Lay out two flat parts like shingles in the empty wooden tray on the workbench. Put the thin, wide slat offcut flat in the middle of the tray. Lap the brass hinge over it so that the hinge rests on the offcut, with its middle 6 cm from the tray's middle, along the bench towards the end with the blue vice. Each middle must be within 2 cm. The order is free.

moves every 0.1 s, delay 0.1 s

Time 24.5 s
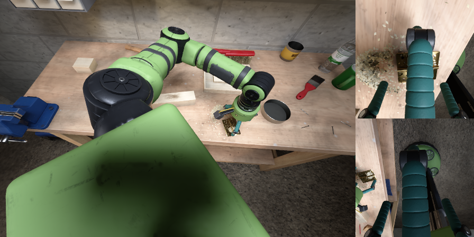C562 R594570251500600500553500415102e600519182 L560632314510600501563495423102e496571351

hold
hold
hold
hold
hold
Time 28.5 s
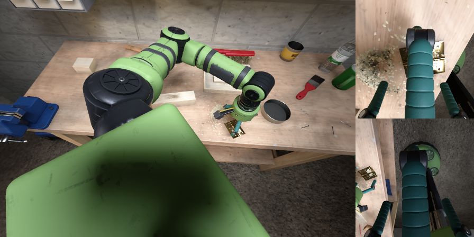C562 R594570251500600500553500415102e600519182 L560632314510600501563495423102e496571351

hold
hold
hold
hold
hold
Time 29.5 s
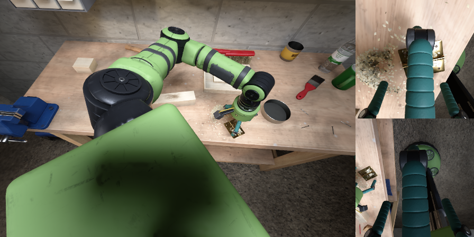C562 R594570251500600500553500415102e600519182 L560632314510600501563495423102e496571351

hold
hold
hold
hold
hold
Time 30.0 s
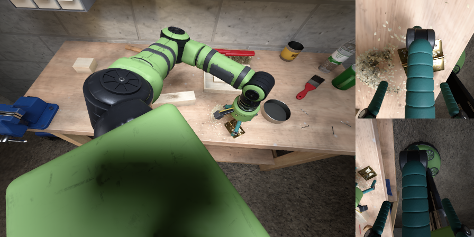C562 R594570251500600500553500415102e600519182 L560632314510600501563495423102e496571351

hold
hold
hold
hold
hold
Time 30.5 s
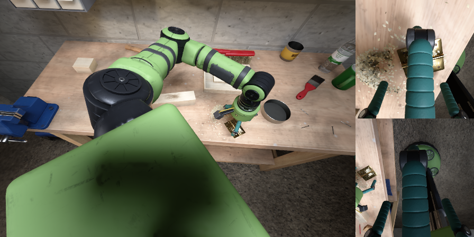C562 R594570251500600500553500415102e600519182 L560632314510600501563495423102e496571351

hold
hold
hold
hold
hold
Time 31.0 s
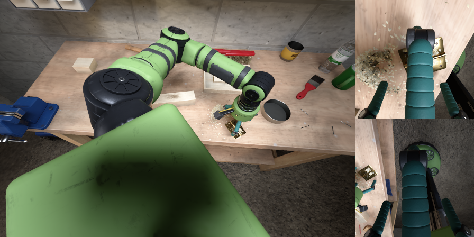C562 R594570251500600500553500415102e600519182 L560632314510600501563495423102e496571351

hold
hold
L506500499500495500500
L511500499500490500500
L516501498500484500500
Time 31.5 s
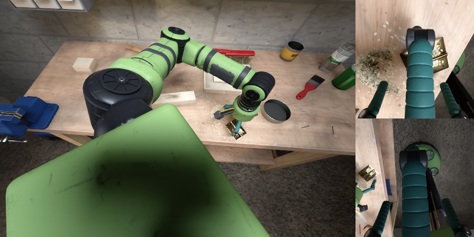C562 R593570251500600500553500415102e600519182 L560632314510600502565495424102e496571351

L518502498500482500500
L516506499501483500500
L513510499501486499500
L508513499500491499500
L504513500
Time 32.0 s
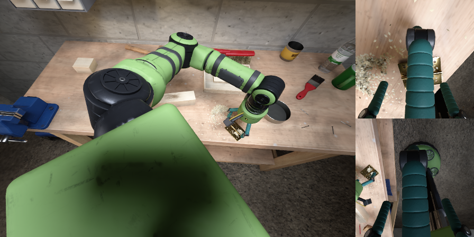C562 R593570251500600500553500415102e600519182 L566633313509599504579495439102e502573348

L501510500
L500507500
hold
hold
hold
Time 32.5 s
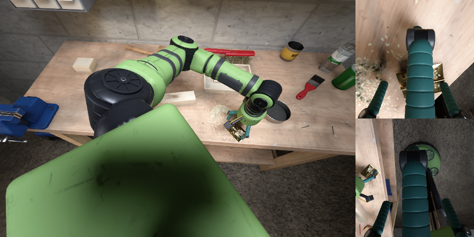C562 R594570251500600500553500415102e600519182 L567637313510599504582494442102e502575347

L500500500500500500474
hold
hold
hold
L499503501
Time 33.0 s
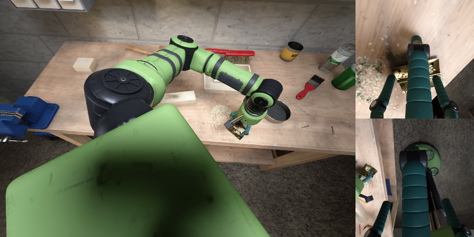C562 R594570251500600500553500415102e600519182 L568636313511599504581493442077e502575348

L499496501
L499486502e502490503
L499472504
L499461506
L498464508
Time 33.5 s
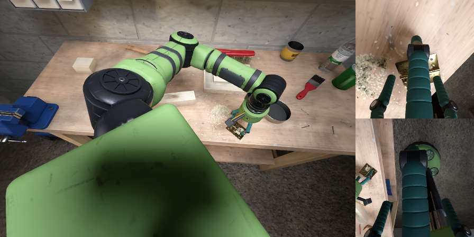C562 R593570251500600500553500415102e600519182 L567633313510599504582494442076e502573348

L498477507
L499490505
hold
hold
hold
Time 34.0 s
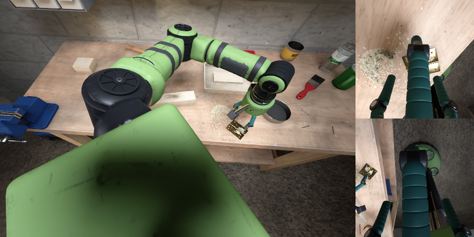C562 R594569251500600500553500415102e600519182 L567624316510599504582494442076e501568350

hold
hold
hold
hold
hold
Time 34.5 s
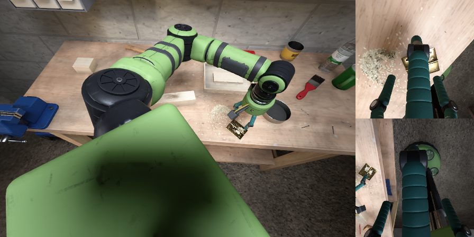C562 R594569251500600500553500415102e600519182 L567623316510599504582494442076e502568350

hold
hold
hold
hold
hold
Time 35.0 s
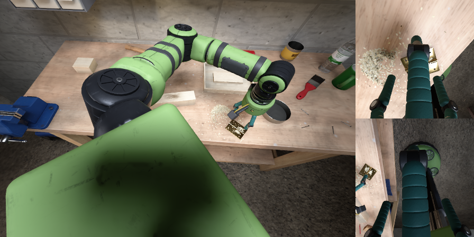C562 R594569251500600500553500415102e600519182 L567623316510599504581494442076e502568350

hold
hold
hold
hold
hold
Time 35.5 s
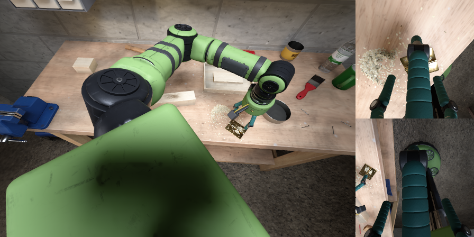C562 R594569251500600500553500415102e600519182 L567623316510599504581494442076e502568350

hold
hold
hold
hold
hold
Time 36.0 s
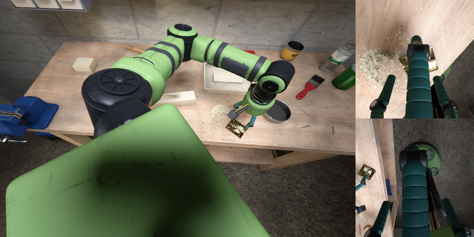C562 R594569251500600500553500415102e600519182 L567624316510599504581494442076e502568350

hold
hold
hold
hold
hold
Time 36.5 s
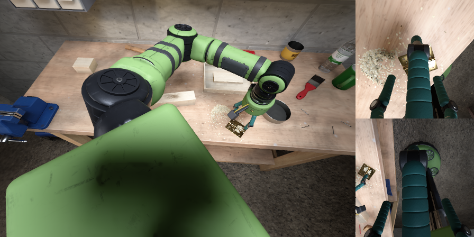C562 R594570251500600500553500415102e600519182 L567624316510599504581494442076e502568350

hold
hold
hold
hold
hold
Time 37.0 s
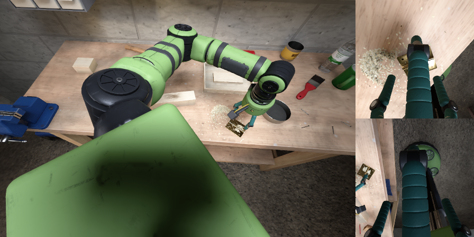C562 R594570251500600500553500415102e600519182 L567624316510599504581494442076e502568350

hold
hold
hold
hold
hold
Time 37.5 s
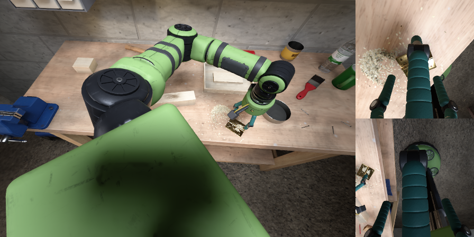C562 R594570251500600500553500415102e600519182 L567624316510599504581494442076e502568350

hold
hold
hold
hold
hold
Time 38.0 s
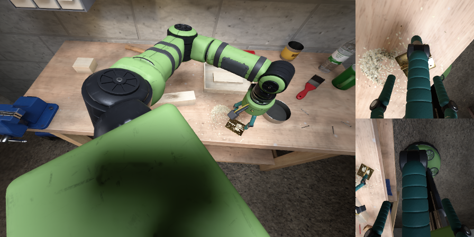C562 R594570251500600500553500415102e600519182 L567624316510599504581494442076e502568350

hold
hold
hold
hold
hold
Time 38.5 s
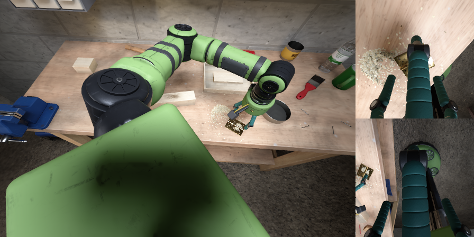C562 R594570251500600500553500415102e600519182 L567624316510599504581494442076e502568350

hold
hold
hold
hold
hold
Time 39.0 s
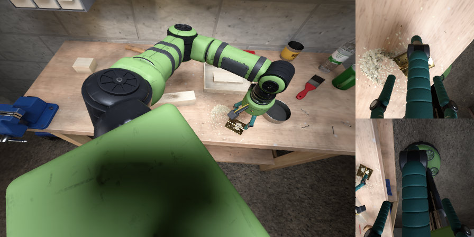C562 R594570251500600500553500415102e600519182 L567624316510599504581494442076e502568350

hold
hold
hold
hold
hold
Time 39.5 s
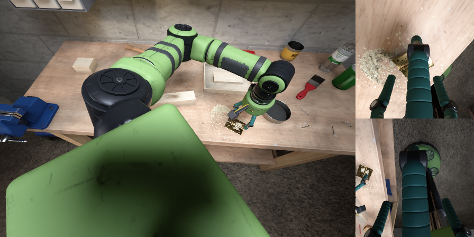C562 R594570251500600500553500415102e600519182 L567624316510599504581494442076e502568350

hold
hold
hold
hold
hold
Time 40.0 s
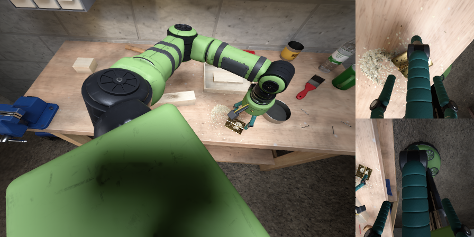C562 R594570251500600500553500415102e600519182 L567624316510599504581494442076e502568350

hold
hold
hold
hold
hold
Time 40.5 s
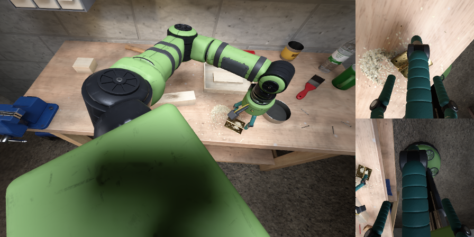C562 R594570251500600500553500415102e600519182 L567624316510599504581494442076e502568350

hold
hold
hold
hold
hold
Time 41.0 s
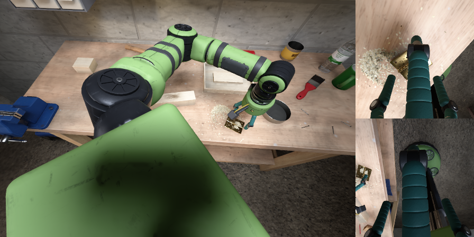C562 R594570251500600500553500415102e600519182 L567624316510599504581494442076e502568350

hold
hold
hold
hold
hold
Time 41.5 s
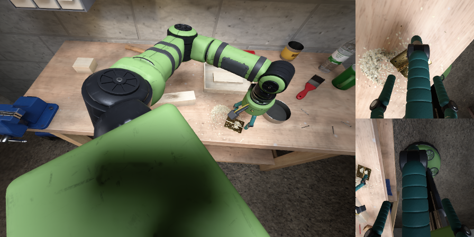C562 R594570251500600500553500415102e600519182 L567624316510599504581494442076e502568350

hold
hold
hold
hold
hold
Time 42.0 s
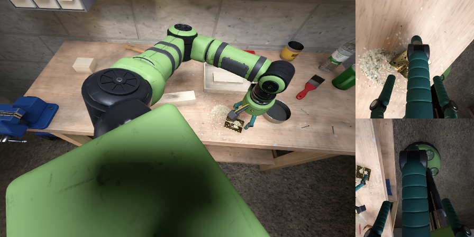C562 R594570251500600500553500415102e600519182 L567624316510599504581494442076e502568350

hold
hold
hold
hold
hold
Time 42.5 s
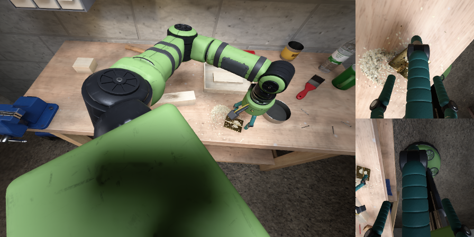C562 R594570251500600500553500415102e600519182 L567624316510599504581494442076e502568350

hold
hold
hold
hold
hold
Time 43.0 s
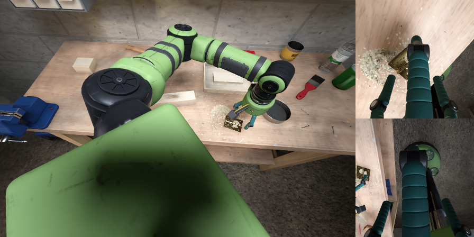C562 R594570251500600500553500415102e600519182 L567624316510599504581494442076e502568350

hold
hold
hold
hold
hold
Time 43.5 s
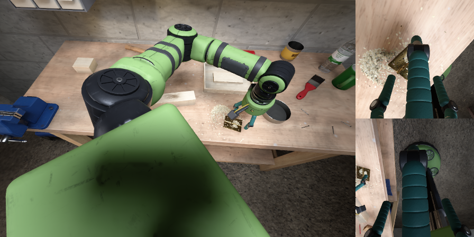C562 R594570251500600500553500415102e600519182 L567624316510599504581494442076e502568350

L495503501501497504460
L490506501502493508460
L486509501503489513460
L485511501504486515468
L486512501504485517500
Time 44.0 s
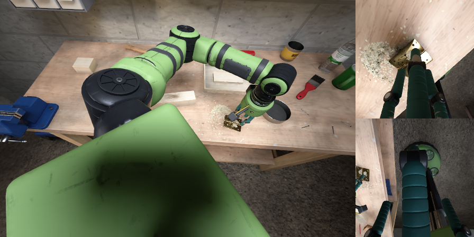C562 R594569251500600500553500415102e600519182 L564625316501600507586503449030e503569349

L487513501504485517500
L489514501503486517500
L491516501503487516500e519502489
L494516501503491512500e515499492
L497515500e510497495
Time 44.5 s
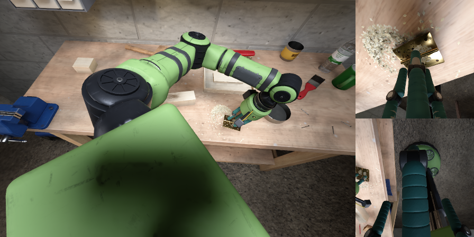C562 R593569251500600500553500415102e600519182 L559631316476597509591526467030e511571345

L499512500501498502500e504499498
L501509500500500500500
L507505499500504500500
L514502497500510500500
L520502496500516500500
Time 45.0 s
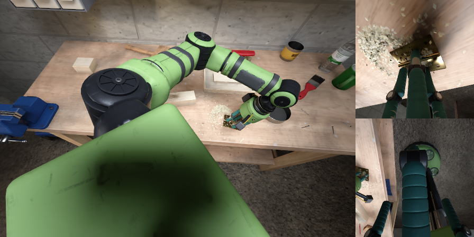C562 R593569251500600500553500415102e600519182 L560635316472596510590529469030e514570344

L522502496500520500500
L523502496500523500500
L522502496500524500500
L522502496500525500500
L522502496500525500500
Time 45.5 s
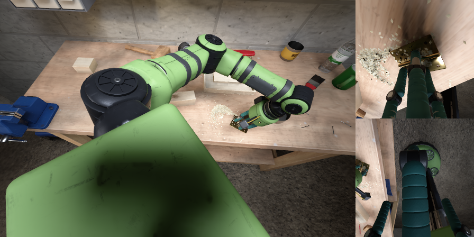C562 R593569251500600500553500415102e600519182 L568635315476596517578530445030e521570339

L522502496500525500500
L522502496500524500500
L522502496500524500500
L523502496500524500500
L523502496500525500500e511495490
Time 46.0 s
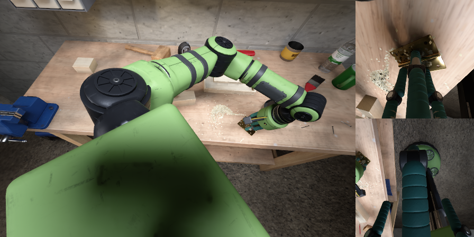C562 R594569251500600500553500415102e600519182 L577635313483595524556530422030e526568334

L523502495500525500500e511494490
L522502496500521500500
L521502495500517500500
L515502497500511500500
L509502498
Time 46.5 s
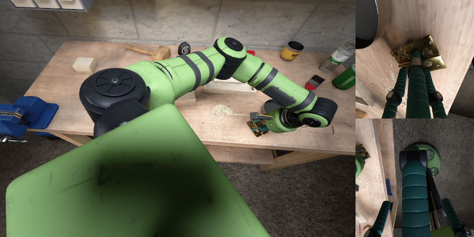C562 R594569251500600500553500415102e600519182 L585635311490595528531530410030e531566330

hold
hold
hold
hold
hold
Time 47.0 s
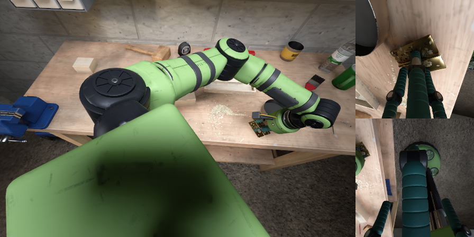C562 R594569251500600500553500415102e600519182 L587635311491595528528530409030e532566329

hold
hold
hold
hold
hold
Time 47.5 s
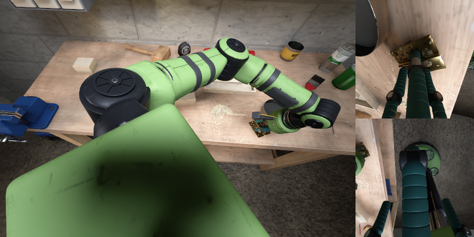C562 R594569251500600500553500415102e600519182 L587635311491595528528530409030e532566329

hold
hold
hold
hold
hold
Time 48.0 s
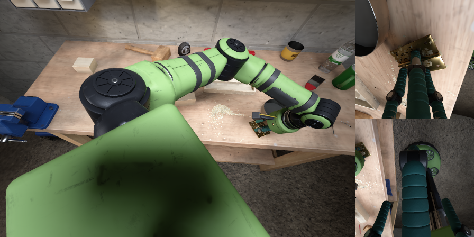C562 R594569251500600500553500415102e600519182 L587635311491595528528530409030e532566329

hold
hold
hold
hold
hold
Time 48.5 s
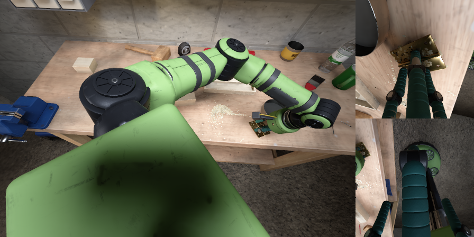C562 R594569251500600500553500415102e600519182 L587635311492595528528530409030e532566329

hold
hold
hold
hold
hold
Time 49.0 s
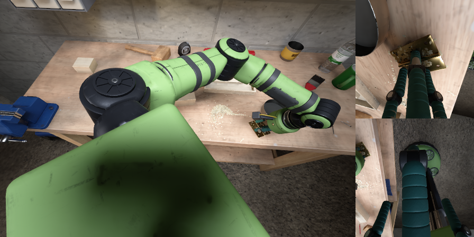C562 R594569251500600500553500415102e600519182 L587635311492595528528530409030e532566329

hold
hold
hold
hold
hold
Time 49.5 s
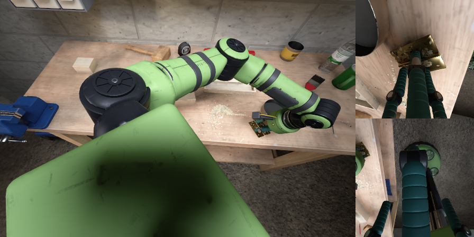C562 R594569251500600500553500415102e600519182 L587635311492595528528530409030e532566329

hold
hold
hold
hold
hold
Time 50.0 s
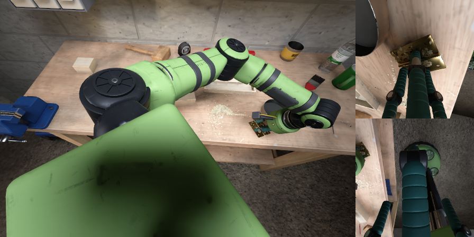C562 R594569251500600500553500415102e600519182 L587635311492595528528530409030e532566329

hold
hold
hold
hold
hold
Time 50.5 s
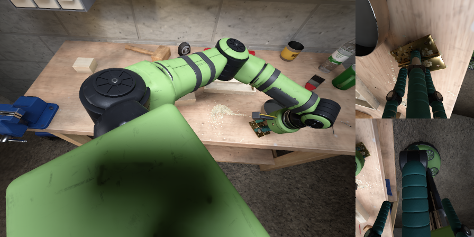C562 R594569251500600500553500415102e600519182 L587635311492595528528530409030e532566329

hold
hold
hold
hold
hold
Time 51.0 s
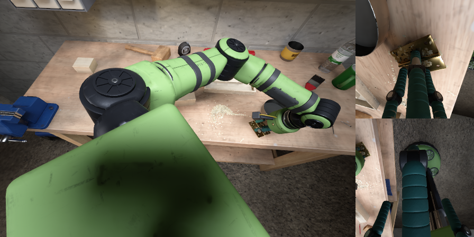C562 R594569251500600500553500415102e600519182 L587635311492595528528530409030e532566329

hold
hold
hold
hold
hold
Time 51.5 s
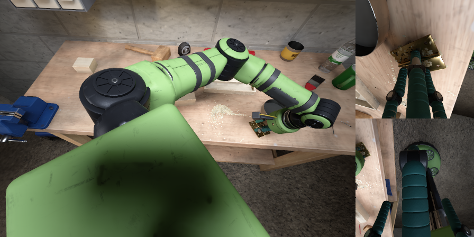C562 R594569251500600500553500415102e600519182 L587635311492595528528530409030e532566329

hold
hold
hold
hold
hold
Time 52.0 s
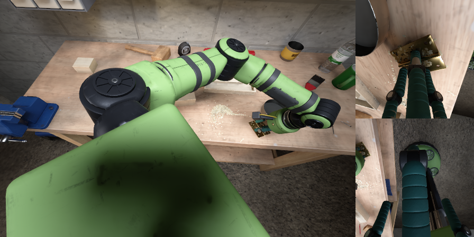C562 R594569251500600500553500415102e600519182 L587635311492595528528530409030e532566329

hold
hold
hold
hold
hold
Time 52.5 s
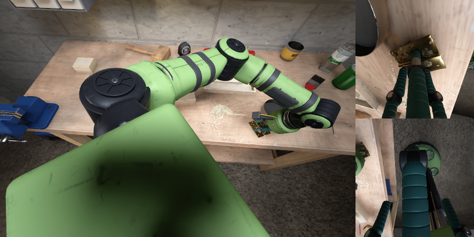C562 R594569251500600500553500415102e600519182 L587635311492595528528530409030e532566329

hold
hold
hold
hold
hold
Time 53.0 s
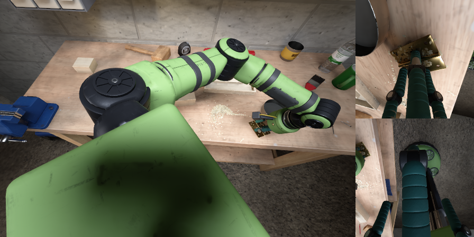C562 R594569251500600500553500415102e600519182 L587635311492595528528530409030e532566329

hold
hold
hold
hold
hold
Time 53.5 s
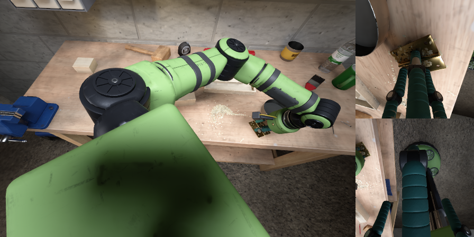C562 R594569251500600500553500415102e600519182 L587635311492595528528530409030e532566329

hold
hold
hold
hold
hold
